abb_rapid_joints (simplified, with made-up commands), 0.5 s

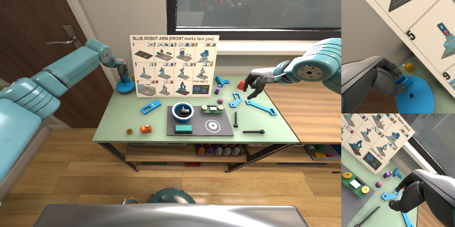R joints 84 71 -68 118 61 -72 49, 529 -321 943, 0 0 -100, 100 0 0, 17, tips 15 24 124, 16 70 125, 6 44 74. L joints 86 28 -71 52 56 -58 28, 736 271 867, 0 1 -100, -100 -3 0, 15, tips 16 -31 124, 24 -60 125, 6 -60 125. Torso joints 230. Base. Camera 174 0 1275, 59 0 -80, 1 -100 0
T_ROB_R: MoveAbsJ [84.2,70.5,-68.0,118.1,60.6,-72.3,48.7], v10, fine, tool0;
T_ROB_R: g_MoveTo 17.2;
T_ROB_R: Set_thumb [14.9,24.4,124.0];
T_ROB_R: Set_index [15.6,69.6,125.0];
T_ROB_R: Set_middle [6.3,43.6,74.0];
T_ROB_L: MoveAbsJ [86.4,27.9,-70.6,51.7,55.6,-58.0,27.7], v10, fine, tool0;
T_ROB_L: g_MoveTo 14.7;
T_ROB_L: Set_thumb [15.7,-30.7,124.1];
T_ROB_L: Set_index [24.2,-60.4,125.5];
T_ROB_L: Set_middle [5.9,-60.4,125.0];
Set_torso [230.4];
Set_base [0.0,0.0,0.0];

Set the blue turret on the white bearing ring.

T_ROB_R: g_MoveTo 17.1;
T_ROB_R: Set_thumb [14.6,24.4,124.0];
T_ROB_R: Set_index [15.3,69.9,125.0];
T_ROB_R: Set_middle [6.2,43.1,74.1];
T_ROB_L: MoveAbsJ [89.2,33.2,-70.1,66.3,55.0,-69.9,33.7], v150, fine, tool0;
T_ROB_L: g_MoveTo 0.5;
T_ROB_L: Set_thumb [17.3,-50.8,117.6];
T_ROB_L: Set_index [22.0,-50.7,122.4];
T_ROB_L: Set_middle [6.0,-51.8,121.5];
Set_base [-0.1,0.0,0.0];
